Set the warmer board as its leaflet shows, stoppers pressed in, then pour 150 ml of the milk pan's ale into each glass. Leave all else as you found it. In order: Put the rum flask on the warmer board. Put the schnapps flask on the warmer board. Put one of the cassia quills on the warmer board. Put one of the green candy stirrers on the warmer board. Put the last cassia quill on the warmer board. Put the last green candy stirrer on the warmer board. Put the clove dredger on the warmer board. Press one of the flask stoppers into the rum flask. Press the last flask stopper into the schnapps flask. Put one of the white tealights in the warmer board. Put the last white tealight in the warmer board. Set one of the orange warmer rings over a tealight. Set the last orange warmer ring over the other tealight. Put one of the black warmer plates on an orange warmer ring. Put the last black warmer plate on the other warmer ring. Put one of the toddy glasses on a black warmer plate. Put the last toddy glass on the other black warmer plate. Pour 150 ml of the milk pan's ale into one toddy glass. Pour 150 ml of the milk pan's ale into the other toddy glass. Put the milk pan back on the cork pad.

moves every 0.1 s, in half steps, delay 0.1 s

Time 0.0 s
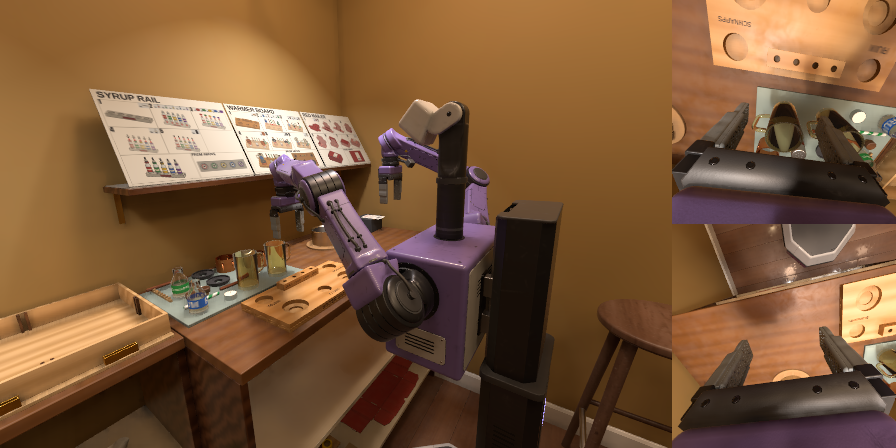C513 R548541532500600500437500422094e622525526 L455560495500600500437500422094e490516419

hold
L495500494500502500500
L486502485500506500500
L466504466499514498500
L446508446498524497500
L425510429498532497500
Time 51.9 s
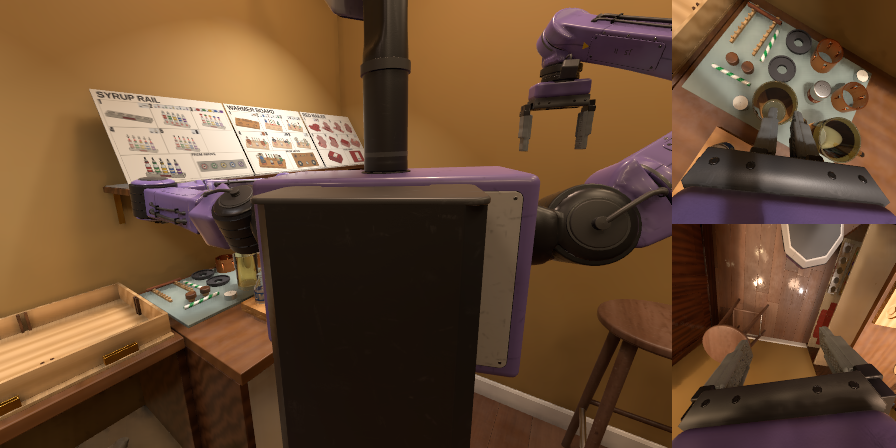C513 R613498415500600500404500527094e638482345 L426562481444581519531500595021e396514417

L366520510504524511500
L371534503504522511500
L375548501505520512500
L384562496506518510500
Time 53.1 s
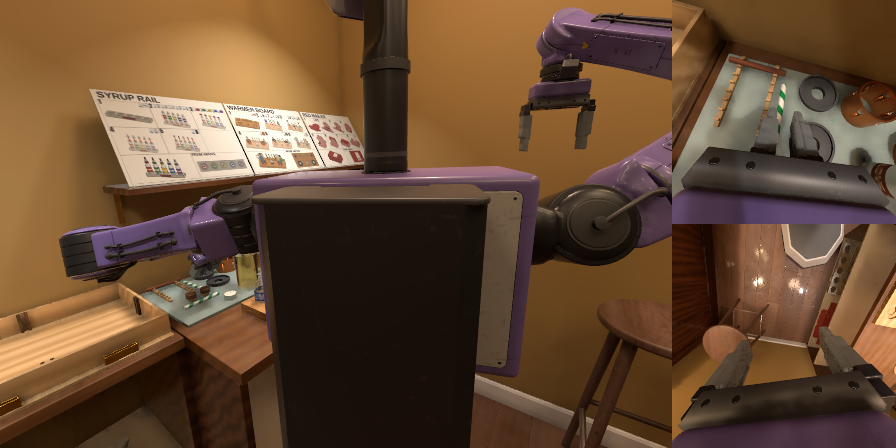C513 R613497415500600500404500527094e638482345 L379586480441571538555500584021e386533380

hold
hold
L496510503
L493518505
L490524506
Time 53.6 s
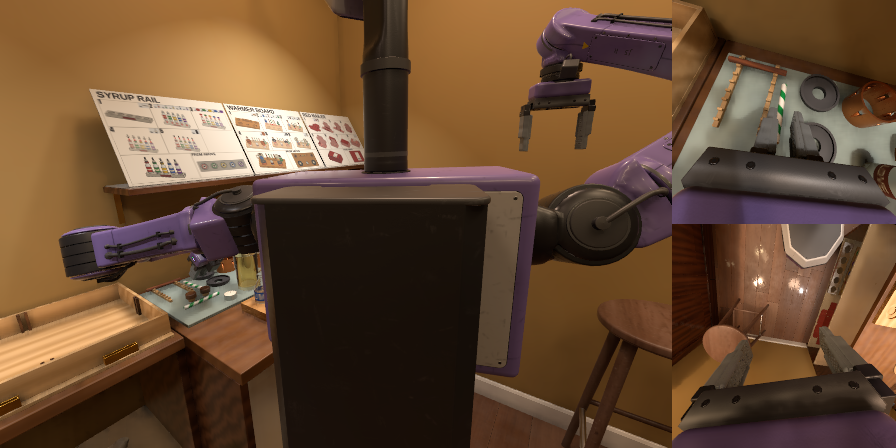C513 R613497415500600500404500527094e638482345 L379587480441571539555500584021e386533380

L490522506
L494514504
hold
hold
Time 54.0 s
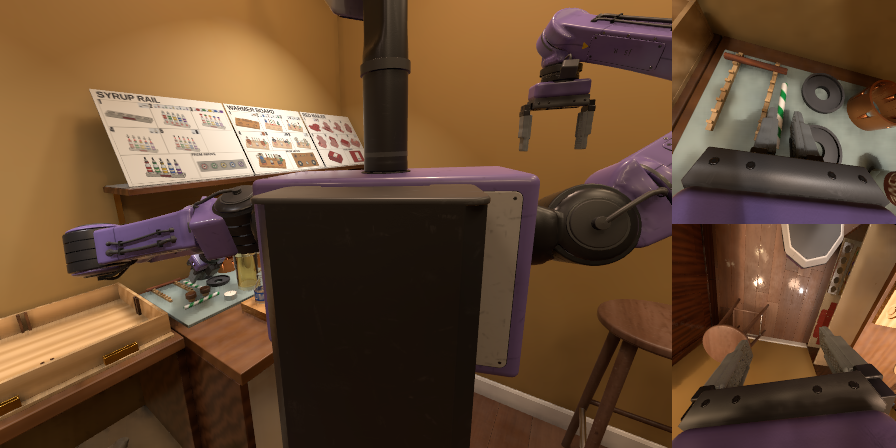C513 R613497415500600500404500527094e638482345 L377591481441571538555500584021e386533382

L500500500
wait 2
L500502500
L497506501
L496510503
L494512504
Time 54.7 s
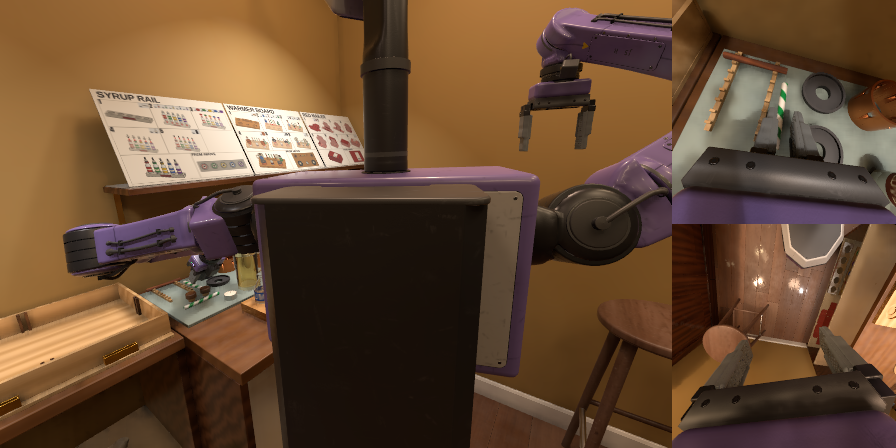C513 R613497415500600500404500527094e638482345 L377591481441571539555500584021e386533382

L496514504
L496514504
L496512503
L495510502
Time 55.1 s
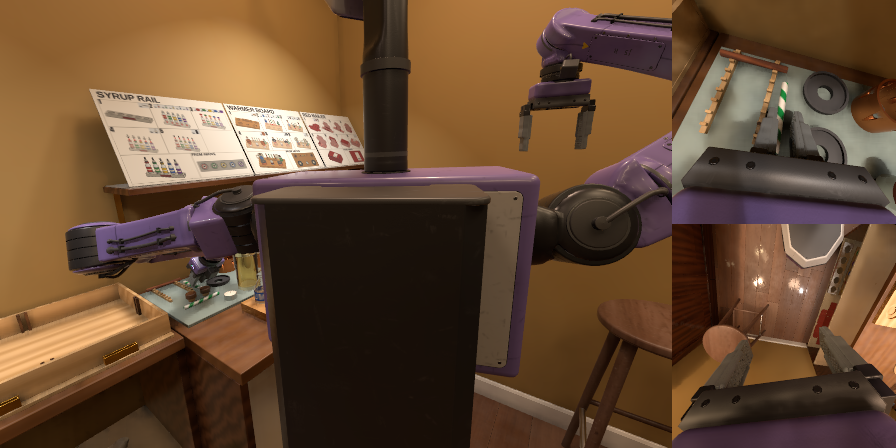C513 R613497415500600500404500527094e638482345 L376594482441571538555500584021e386532383

L496510503
L496508503
L497506501
hold
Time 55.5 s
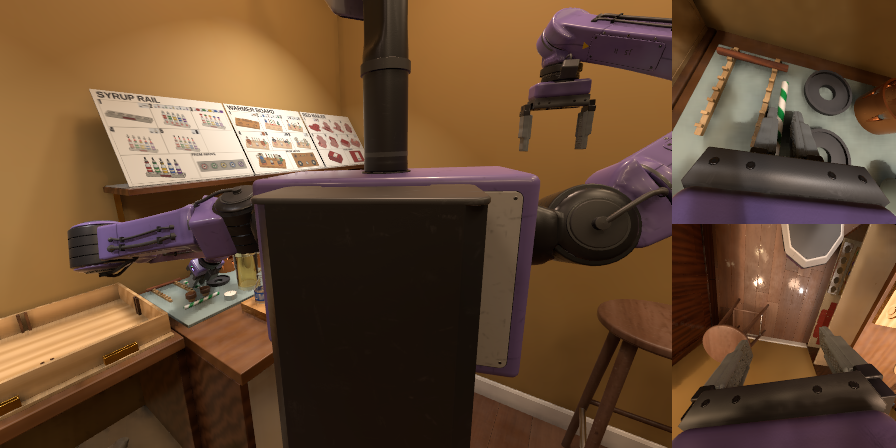C513 R613497415500600500404500527094e638482345 L375595483441571539555500584021e386532384

hold
hold
L500500500500500500479
hold
hold
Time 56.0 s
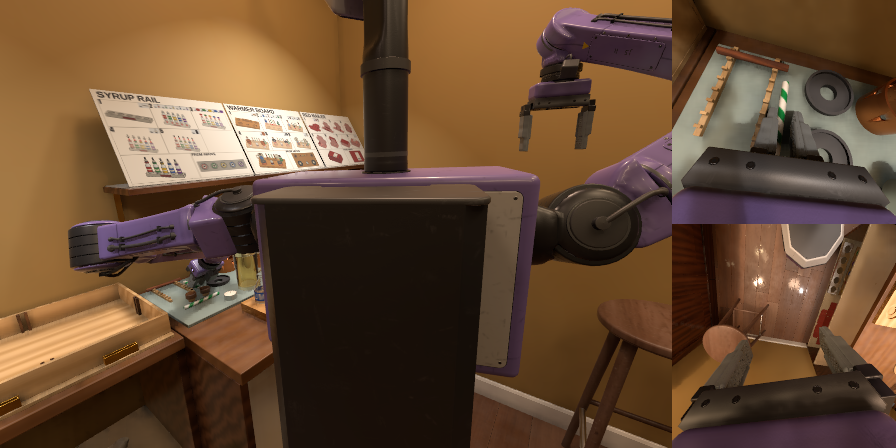C513 R613497415500600500404500527094e638482345 L375596483441571539555500584011e386532384

hold
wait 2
L502486501499502497500
L509470500496506494500
L528444503492512489500
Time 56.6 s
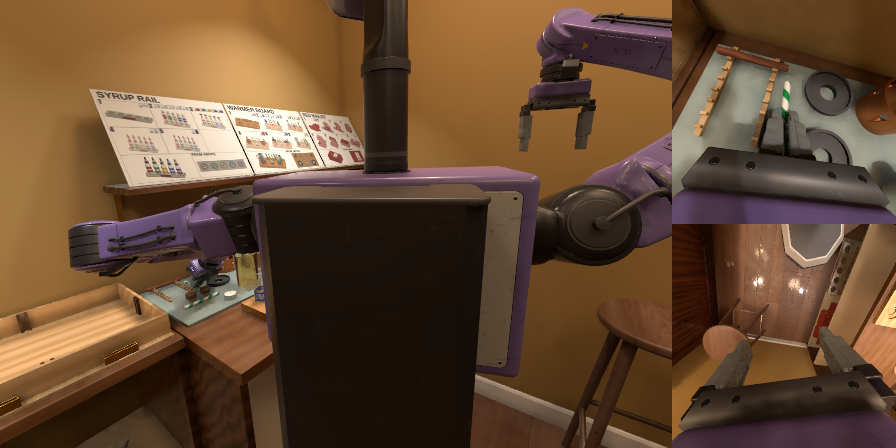C513 R613498415500600500404500527094e638482345 L375595483441571539555500584010e386532384

L552424503490516484500
L575410506486518479500
L590406507482520478500
L604408507480522477500
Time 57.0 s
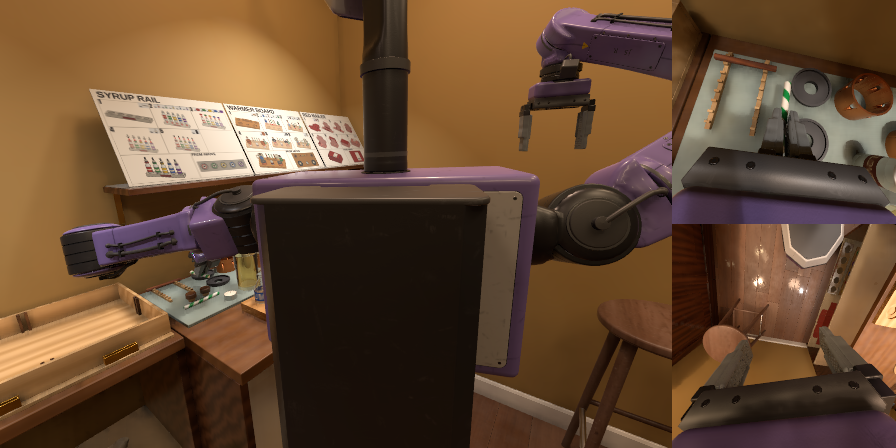C513 R613497415500600500404500527094e638482345 L382584483450577539561500579010e386533381

L611412506478524476500
L618418505475524474500
L622424502472524475500
L627434500470526474500
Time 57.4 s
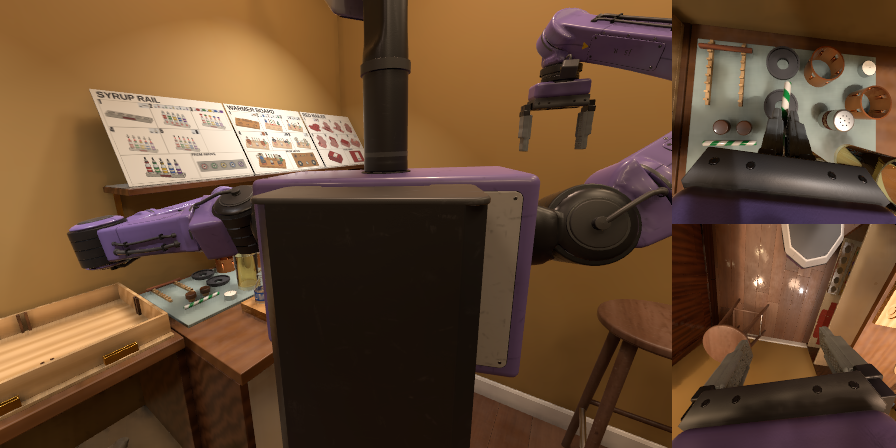C513 R613497415500600500404500527094e638482345 L400570484466587535571500571010e386530388

L630444499469526473500
L627458496467524472500
L623470494464524473500
L615488492463522475500
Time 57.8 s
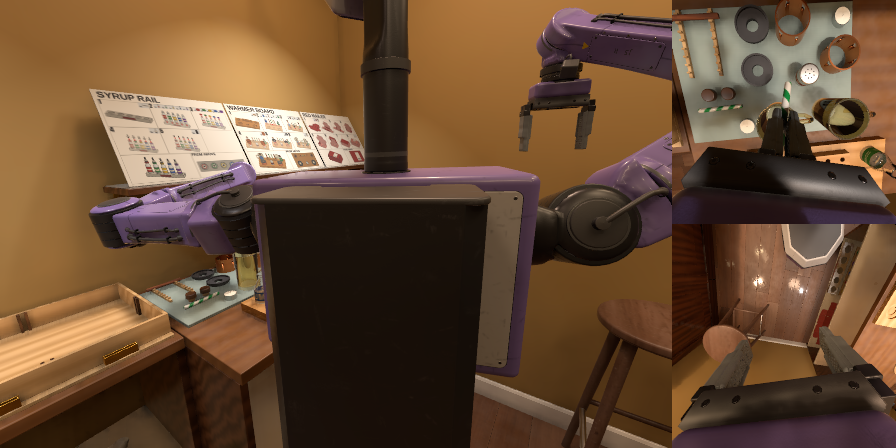C513 R613498415500600500404500527094e638482345 L421560484484596522580500560010e388523400

L611500492461522476500
L604514493461522476500
L600522496461522479500
L595530502461520479500
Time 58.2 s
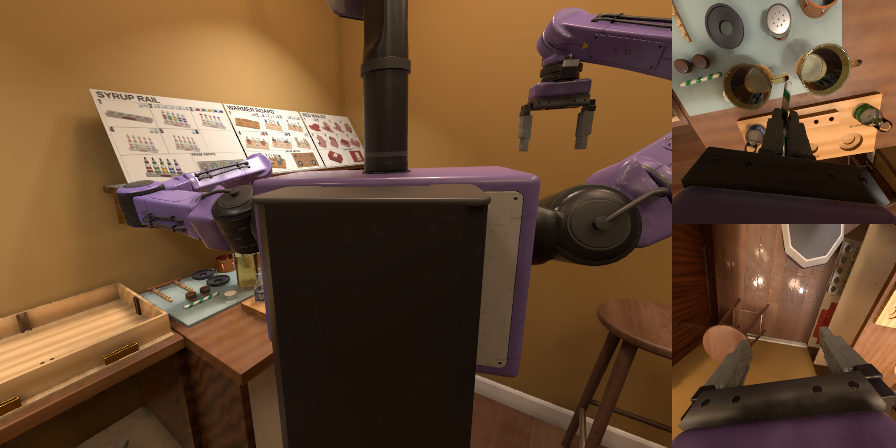C513 R613497415500600500404500527094e638482345 L440559482499600501587500548010e394515413

L589536506461520480500
L581538509460520482500
L573540510460522482500
L563540509461522485500
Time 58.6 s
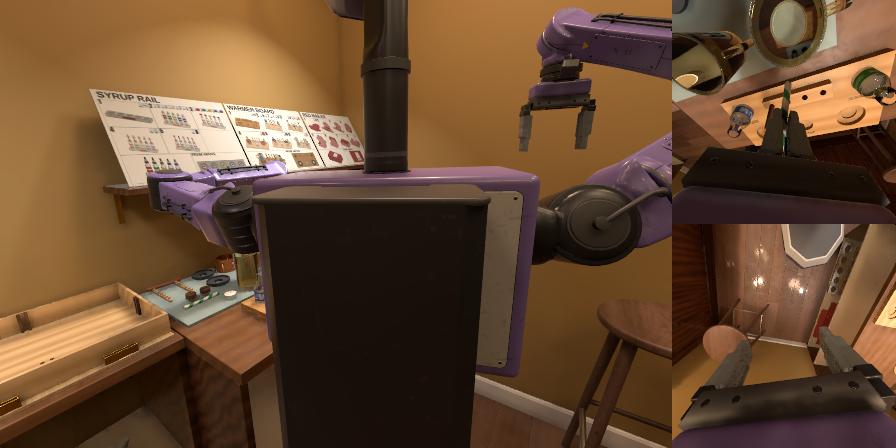C513 R613497415500600500404500527094e638482345 L455564483509597477593501537010e403511426

L554538509461520485500
L539532506460520487500e576514562
L528526503459520489500e577518556
L514518498460520491500e575520551
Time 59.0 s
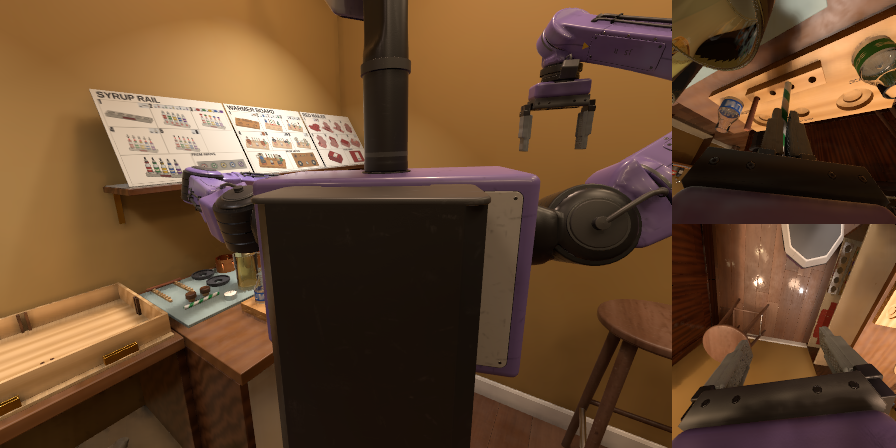C513 R614498415500600500404500527094e638482345 L464571484512588454597500525010e416511438

L507510495462518492500
L501504494471516495500
L500500496479512497500
hold
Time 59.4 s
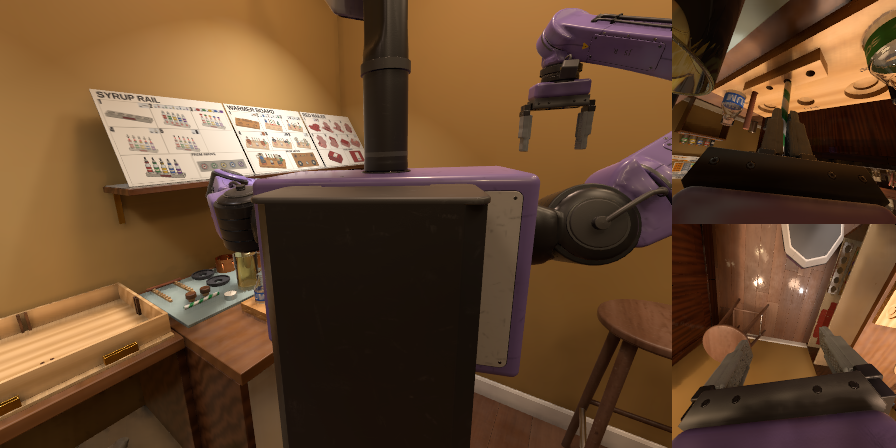C513 R614498415500600500404500527094e638482345 L466573484510574434599500515010e427514445

hold
hold
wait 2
L500502500
L500504500
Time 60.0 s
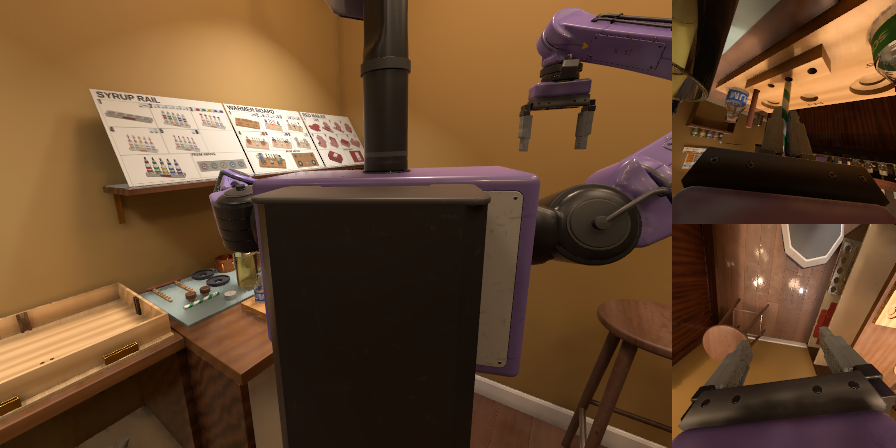C513 R613497415500600500404500527094e638482345 L466573483508571430599500512010e430514446

L500510500499500502500
L500512500
L500514500
L500514500
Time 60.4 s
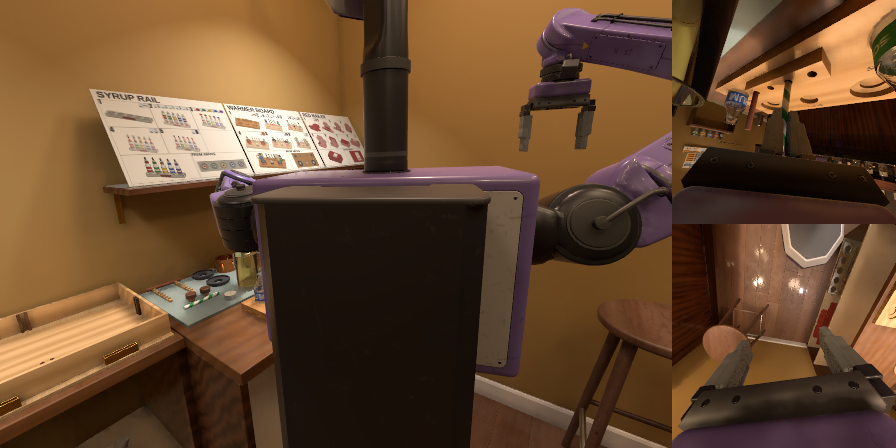C513 R613497415500600500404500527094e638482345 L466574483508571430599501512010e431514447

L500514500
L500514500
L500514500
L500514500
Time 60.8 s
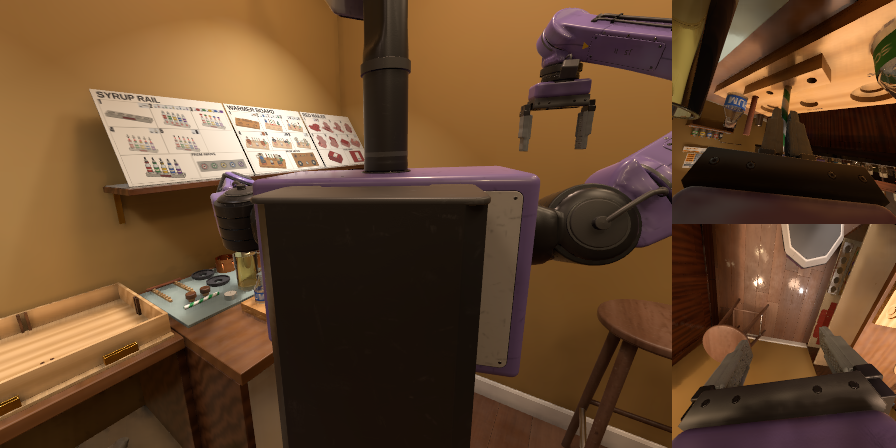C513 R613497415500600500404500527094e638482345 L466577483508571430599501512010e431516447

L500514500
L500514500
L498514499
L498514499
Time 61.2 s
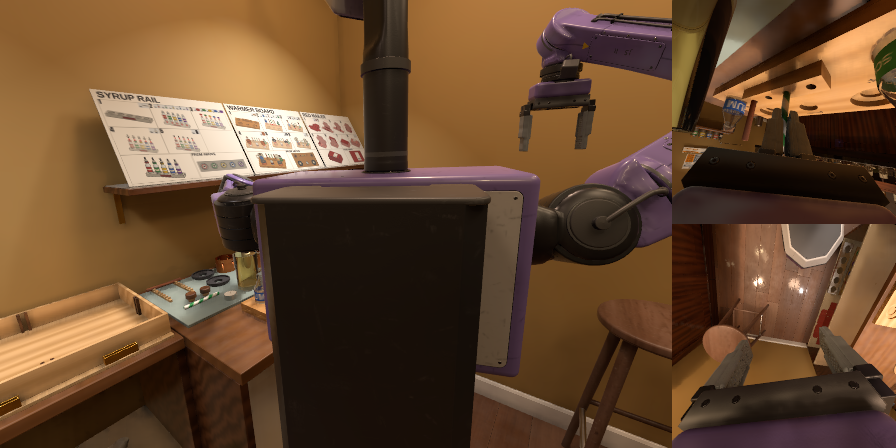C513 R613498415500600500404500527094e638482345 L466579483508571430599501512010e432517447

L500514500
L500514500
L500514500
L501514498
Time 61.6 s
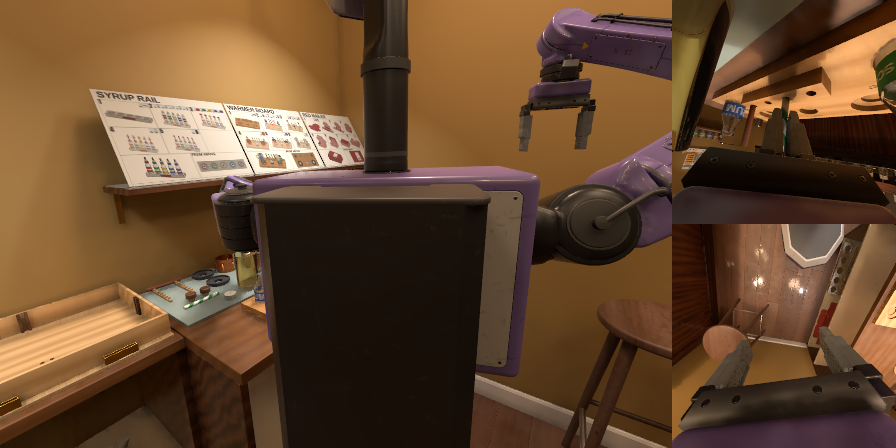C513 R613497415500600500404500527094e638482345 L466582483508571430599501512010e432518447

hold
hold
L500502500
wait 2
L500502500500500500511
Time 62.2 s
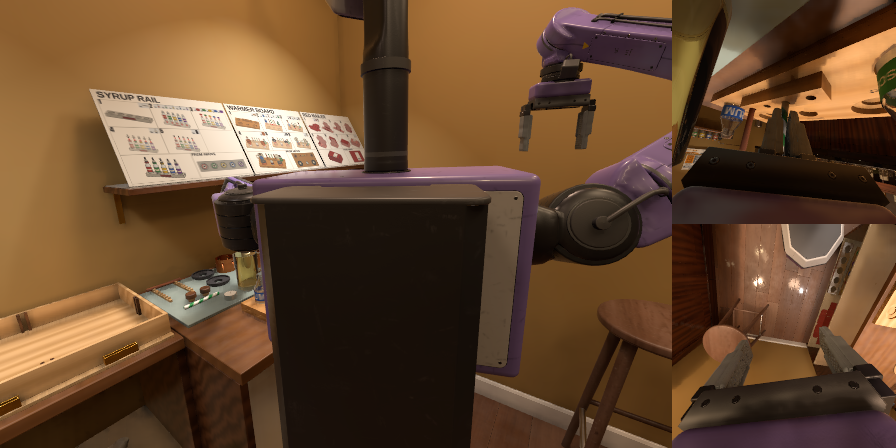C513 R613497415500600500404500527094e638482345 L466583483508571430599501512010e432519447

hold
hold
hold
hold
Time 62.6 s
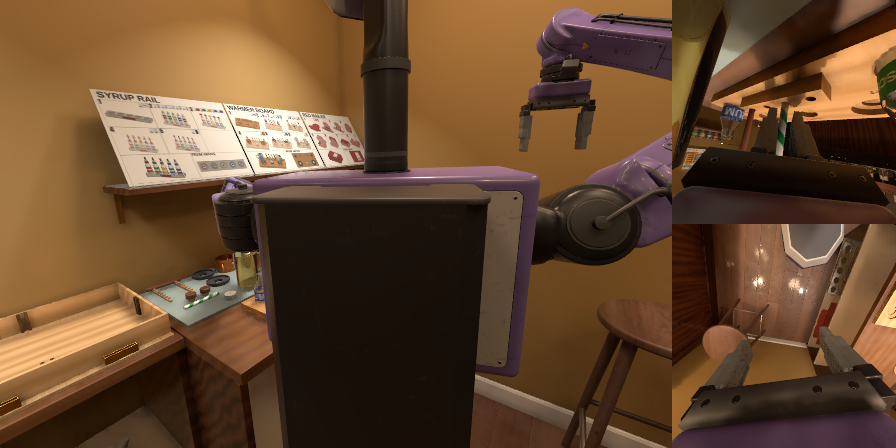C513 R613498415500600500404500527094e638482345 L466583483508571430599501512021e432519447

L500500500504498500500
L499502502511498501500
L500502504521494502500
L500498509531492504500
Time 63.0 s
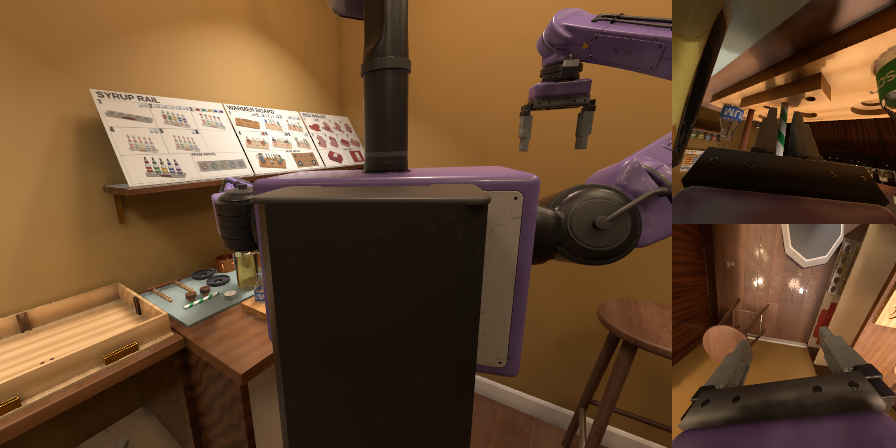C513 R614498415500600500404500527094e638482345 L466584483508572432599501512021e431519447

L498486517538490505500
L499472524539488506500
L499454533535484506500e461480476
L499442538529482505500
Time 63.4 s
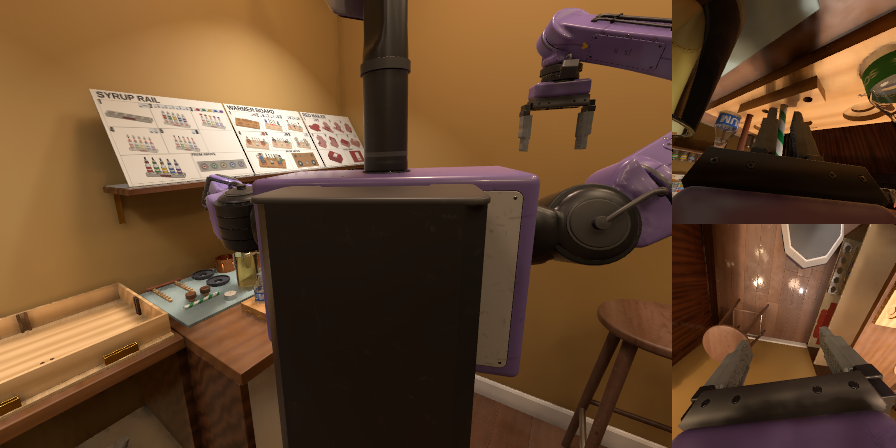C513 R613497415500600500404500527094e638482345 L466582486509584447598500518021e423516443

L511442532518484504500
L525448521508486502500
L543466503500490500500
L554482485493494496500
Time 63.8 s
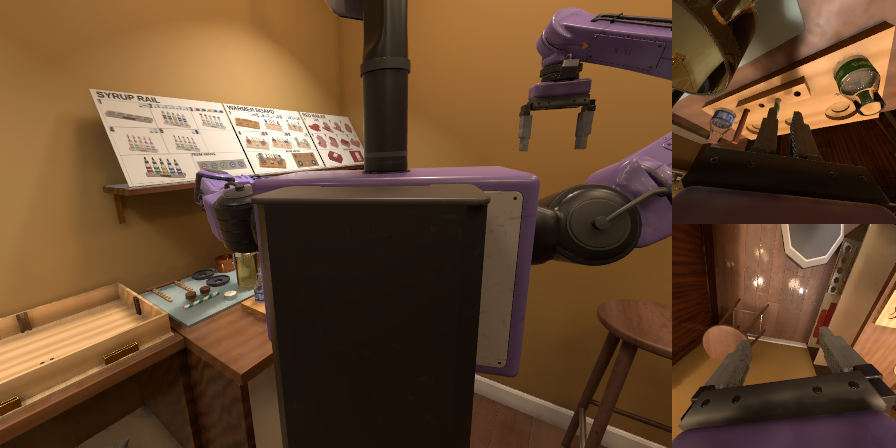C513 R613497415500600500404500527094e638482345 L468573491511591460596500527021e420512441

L557500461485500495500
L554512444479506494500
L543514441472514493500
L528508447470518492500
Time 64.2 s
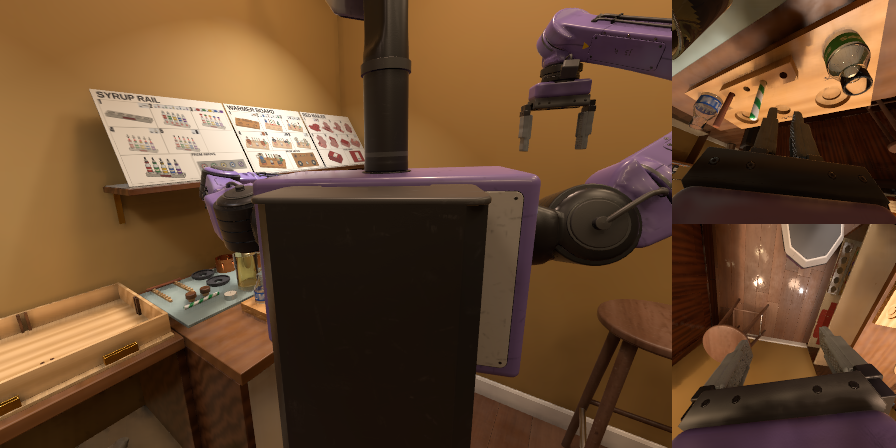C513 R614498415500600500404500527094e638482345 L477571486514588454596500528021e423511442

L512492461468520493500
L503480477468520493500
L496474489472516493500
L496478498480512495500
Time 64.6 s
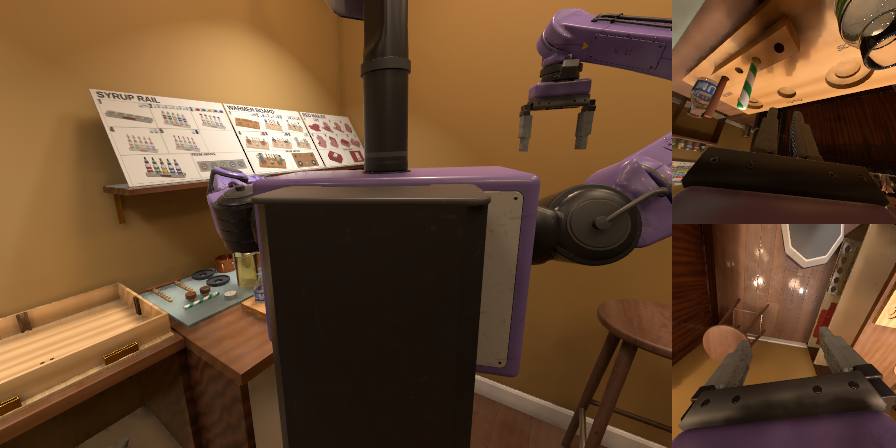C513 R613497415500600500404500527094e638482345 L480571479511577438598500517021e428512445

L497486501
L498494499496504500500
L498498499
hold
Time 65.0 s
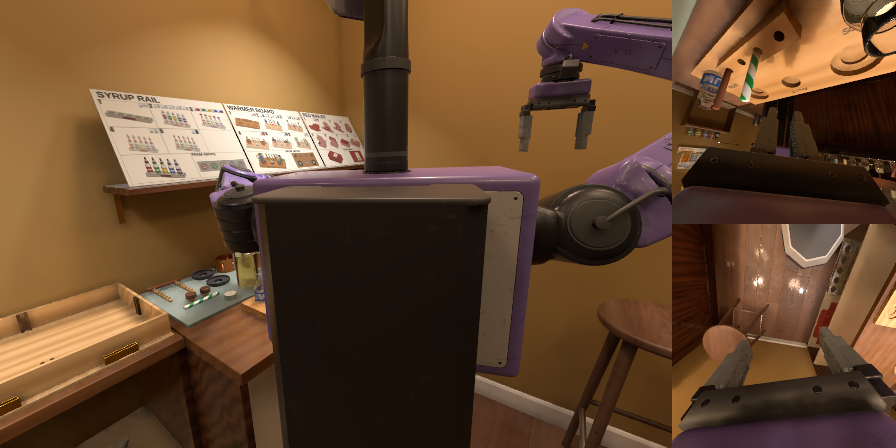C513 R614498415500600500404500527094e638482345 L479568479509571431599499512021e432511446

hold
hold
B498500494
B496500483
L501498498 B493500469
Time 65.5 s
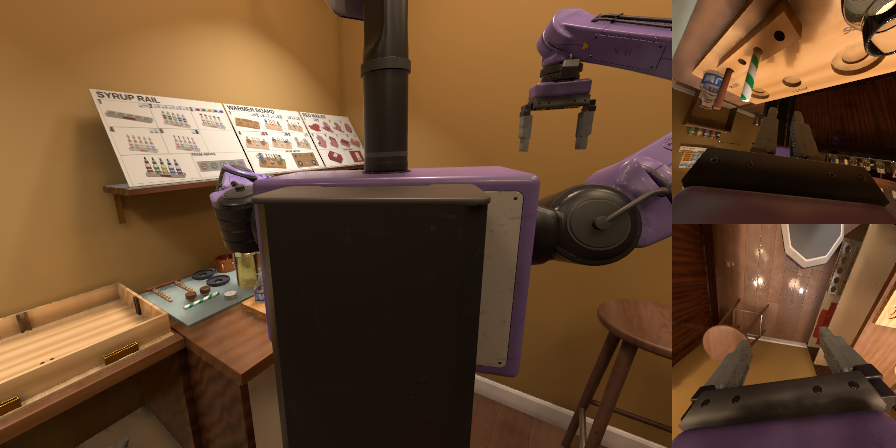C513 R614498414500600500404500528094e638482344 L480568479508571430599500511021e433511447

R503500495 L504498497 B490500457
B487501447
R502500494 L503498497 B485501438
B483501432
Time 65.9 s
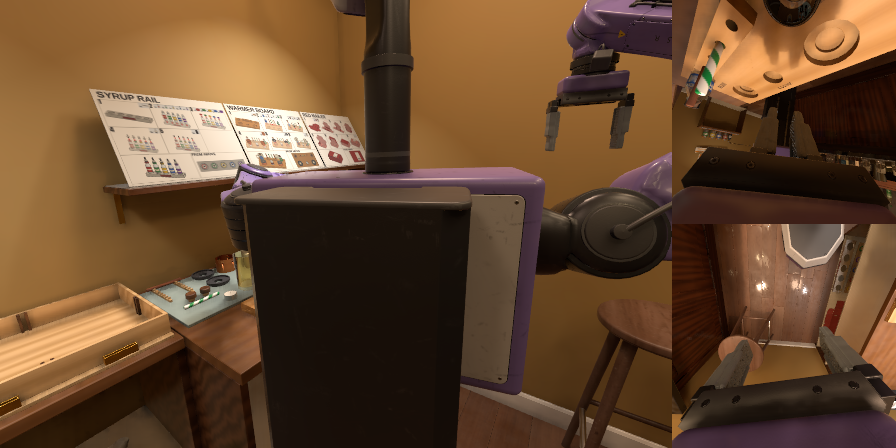C513 R620498398500600500408500539094e635482325 L495568478500571430600500500021e444511452

B482501427
R499498498 B481501424
L500498500500502500500 B481501423
B481501424
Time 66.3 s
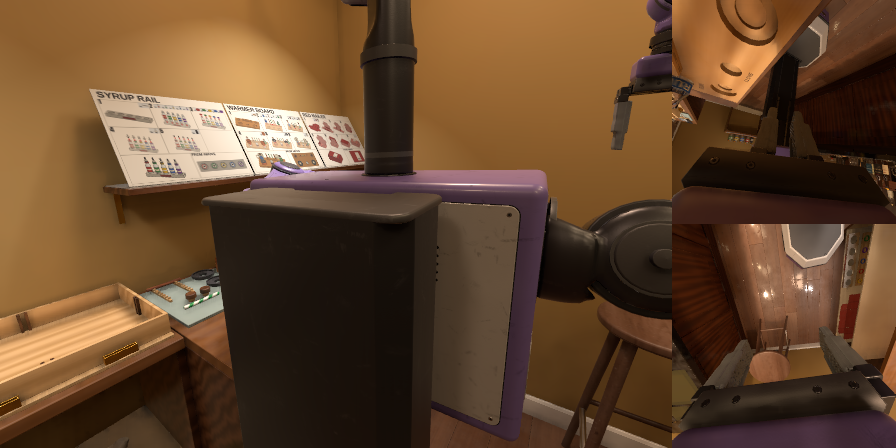C513 R626498366500600500418500558094e625482292 L521568471485571432598500478021e466511457

L500500500 B482501426
B483501432
B485501439
B487501449
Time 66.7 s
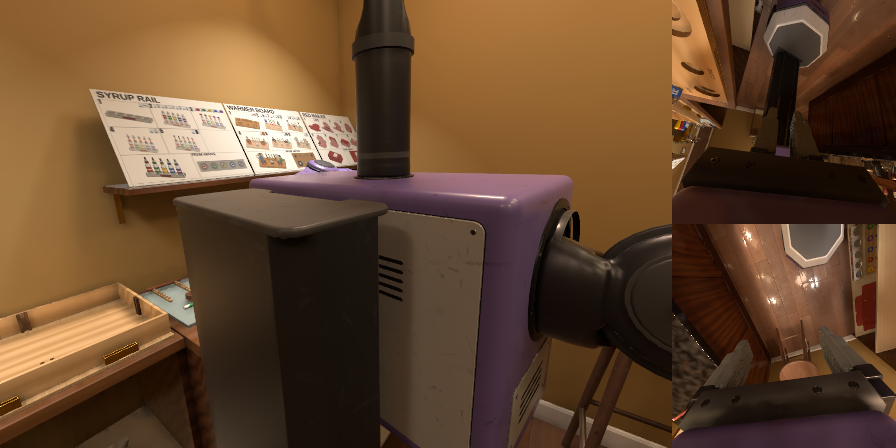C513 R625497333500600500433500574094e607482261 L546568459470571437590500456021e489511457

B490501459
R501500504 L498500502 B493500472
L498500502500498500500 B496500484
R501500506 L497502505 B499500496
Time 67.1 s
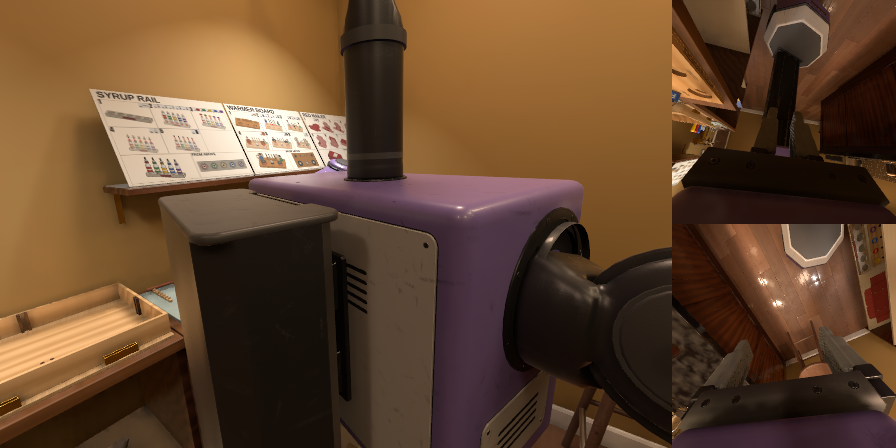C513 R620497314500600500443500582094e594482245 L558568449462571441584500445021e502511455

B502500507
B507500519
B511500530
R501502506 B515501539
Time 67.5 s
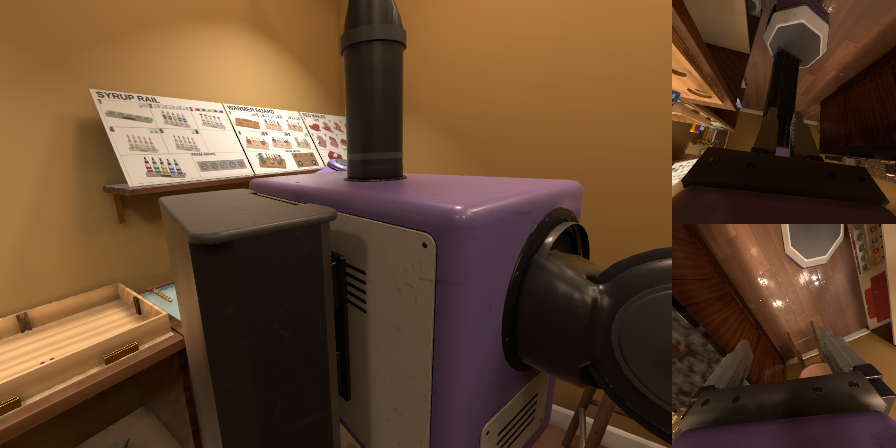C513 R621497317500600500442500582094e596482247 L557568450463571441585500447021e500511455

L499502504 B519501548
R499500506 B522501556
B524502563
B527502569
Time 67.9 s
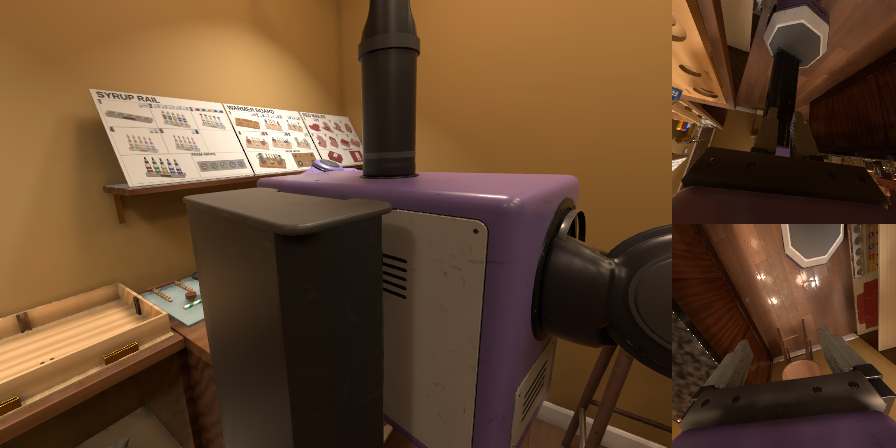C513 R628498339500600500431500573094e612482266 L545568463471571436591500459021e488511459

B529502573
B530502576
R500500502 L498500500 B531502579
B531503580
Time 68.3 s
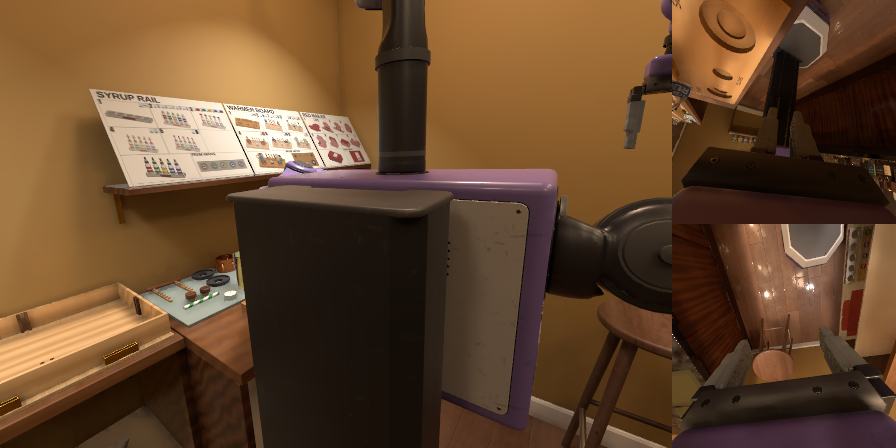C513 R631498375500600500417500556094e632481301 L523568477486571431598500480021e468511462

B530503580
B530503576
B529502571
B527502567
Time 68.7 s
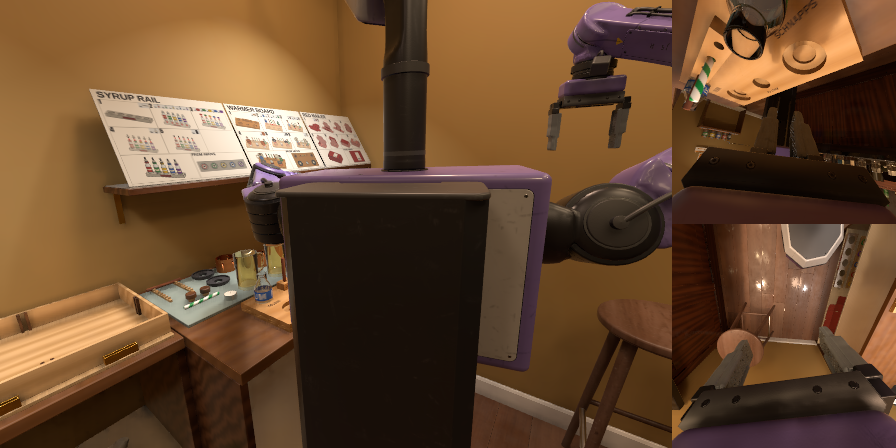C513 R625498415500600500406500534094e644481343 L495568488503571430600500505021e446511459

B524502561
L501498498 B521502554
B518501546
R500498496 L501498498 B514501537
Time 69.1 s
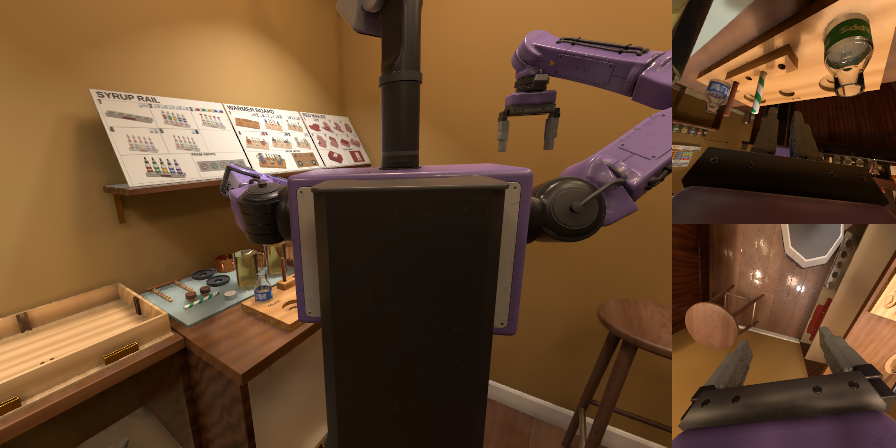C513 R614498444500600500401500516094e646481377 L473568491516571432597500523021e430511454

B510501528
B507501518
R504500495 L504498498
hold
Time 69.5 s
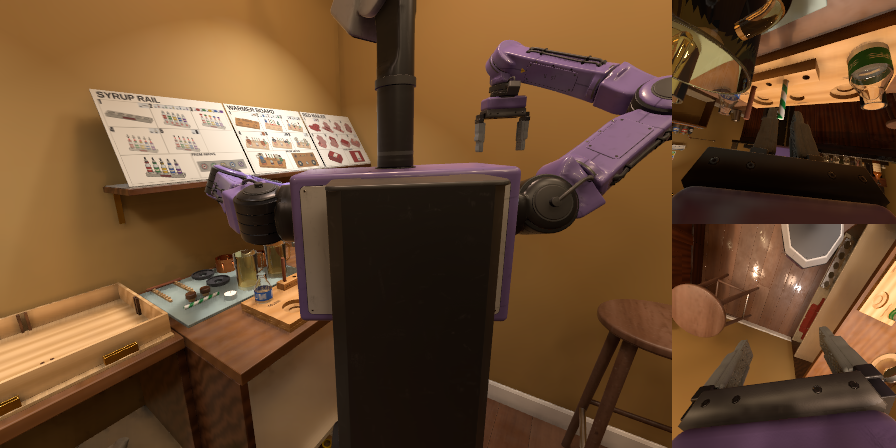C513 R607497457500600500400500507094e645481392 L463568492522571433595500532021e423511451

hold
hold
hold
L499502502
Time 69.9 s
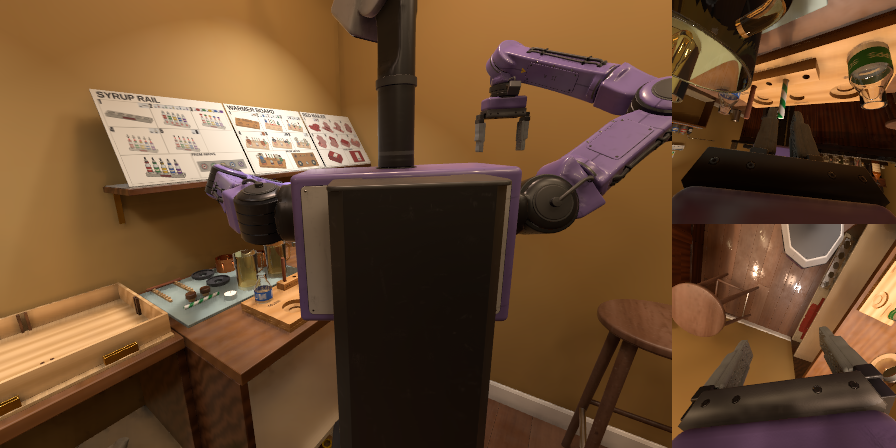C513 R608498456500600500400500507094e646482393 L464568491522571434595500532021e424511451

hold
hold
hold
L500502497504496501500
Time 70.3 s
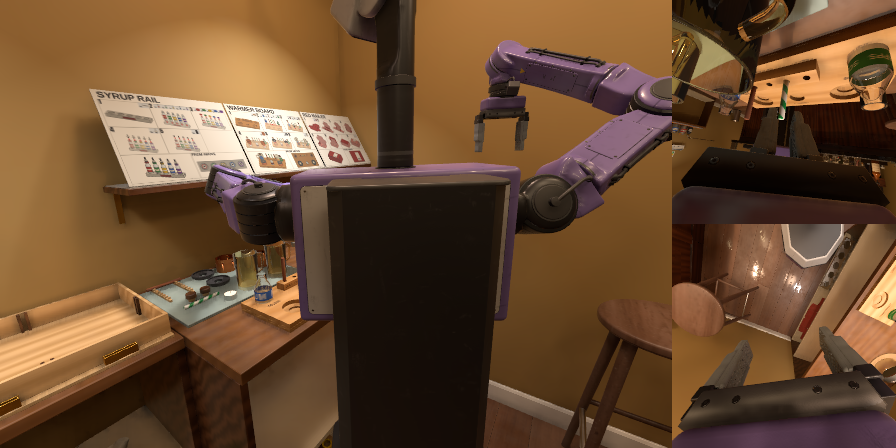C513 R607498457500600500400500507094e646482393 L463568492522571434595500532021e424511451

L495506496509492505500
L488506493517486508500
L480506490525480510500
L471500488530474513500
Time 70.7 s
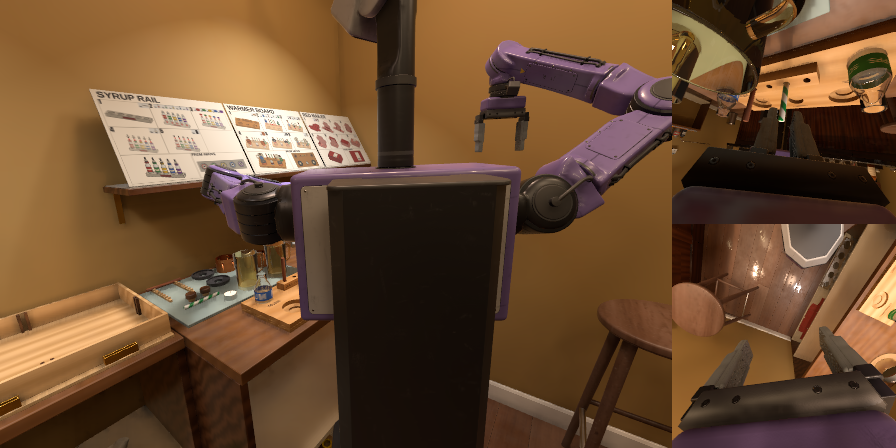C513 R608498457500600500400500507094e645482393 L463569491523575438593501535021e420511448

L463494489533470516500
L455490490532468517500
L449488491532468517500
L445486492531468519500
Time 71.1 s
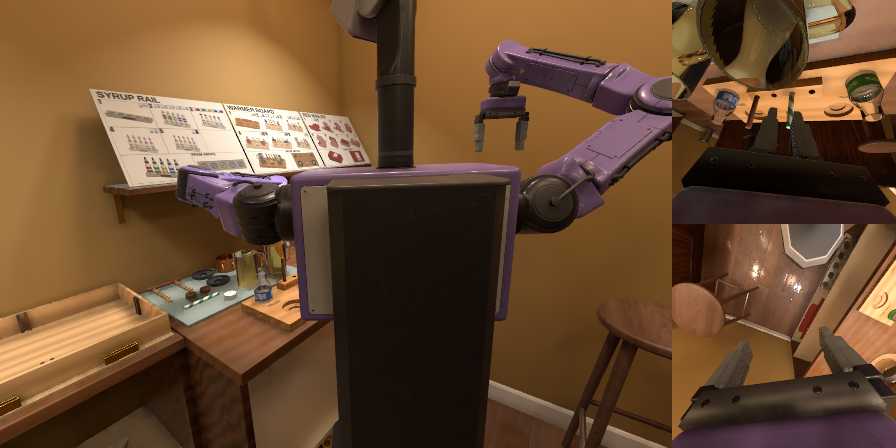C513 R607498457500600500400500507094e646482393 L457569489525586456586501550021e408510437

L441486492528468522500
L438486492527466524500
L436486491526466525500
L433488491524466524500
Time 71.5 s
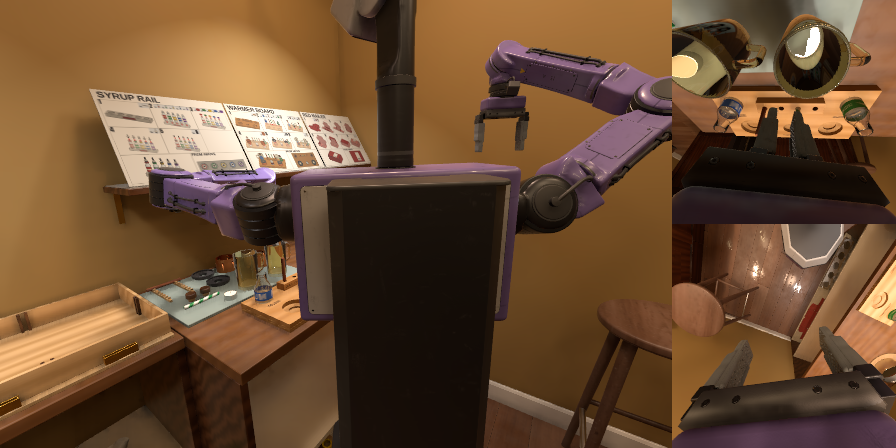C513 R607498457500600500400500507094e645482393 L447566488520595477575500566021e400510425

L431490491523466526500
L429492493520464526500
L427494493519464528500
L425496492518464529500
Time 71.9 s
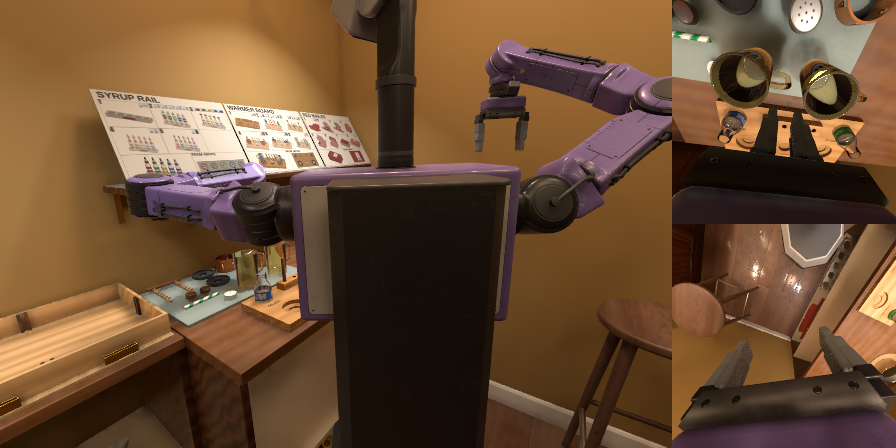C513 R607498457500600500400500507094e645482393 L436564487509599494560499580021e394513414

L423498491515464530500
L423502491514462531500
L423504491512462530500
L421508491509462530500
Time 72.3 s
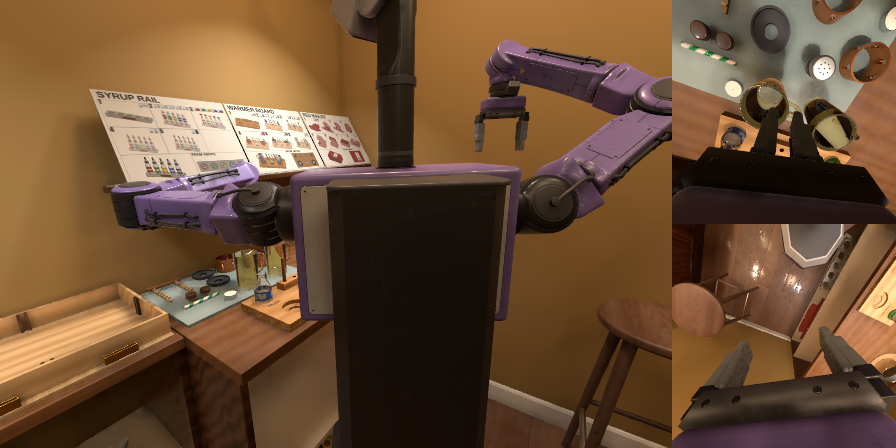C513 R607498457500600500400500507094e645482393 L423564485492600504542500591021e392517407

L421512491507462531500
L421518491505460529500
L422522490505460529500
L422526490503460528500
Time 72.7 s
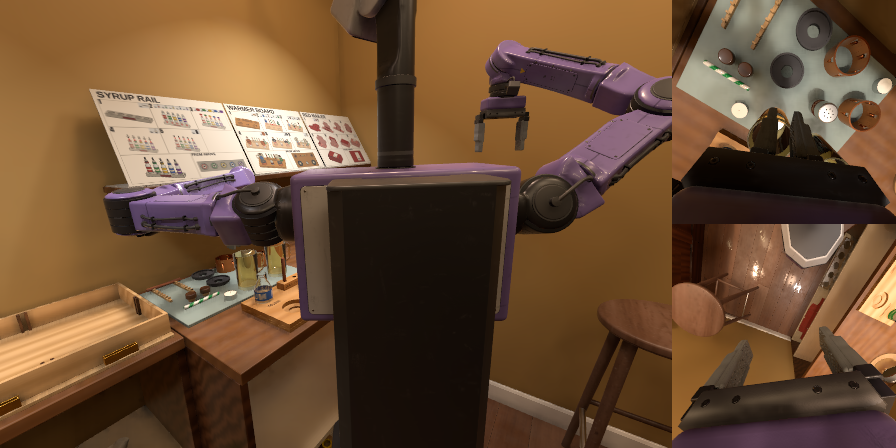C513 R607498457500600500400500507094e646482393 L409566484474597505520500598021e391519404

L422528490502458527500
L419532490499458527500
L421532491499456524500
L419534493497456523500
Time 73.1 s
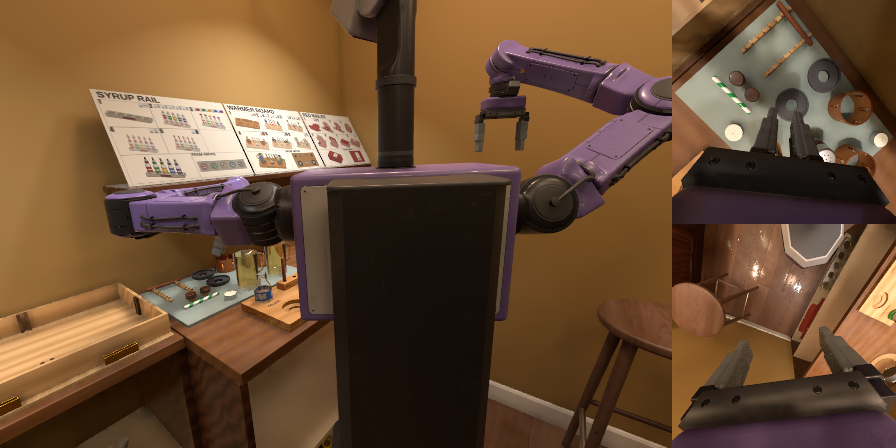C513 R607497457500600500400500507094e646482393 L396571482459591498496500600021e391520404

L418534494497456520500
L418534494495454516500
L418532497495454513500
L416530500496452512500e513494548
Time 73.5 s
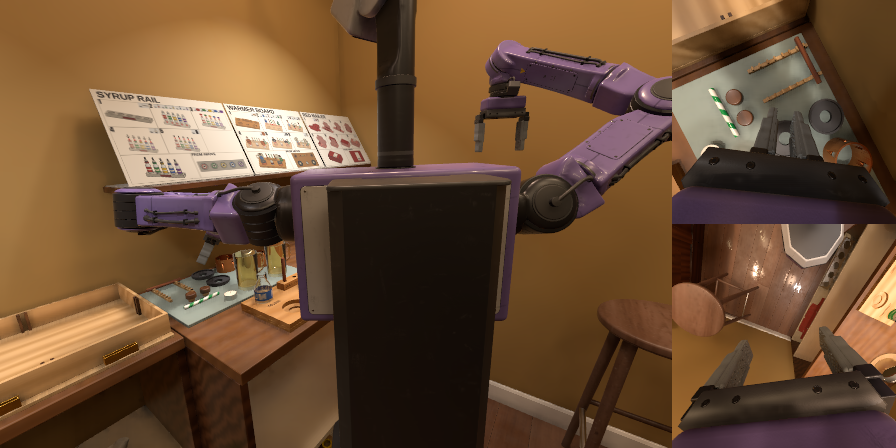C513 R607498457500600500400500507094e646482393 L382577481451586484470500595021e392518408

L416528503495452509500
L417528506498452506500
L417526509499452504500
L419524510500454503500
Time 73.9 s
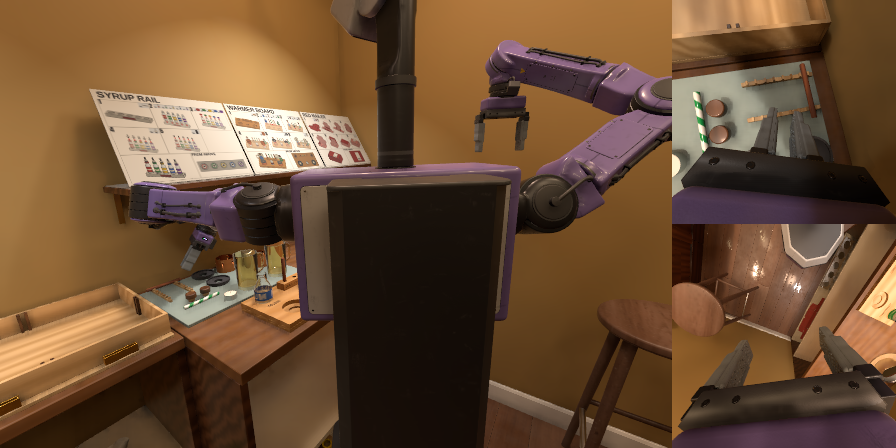C513 R607498457500600500400500507094e646482393 L368582481453582468444501583021e395517418

L423522511502456501500
L439516513503466500500
L459512511503476500500
L478506508
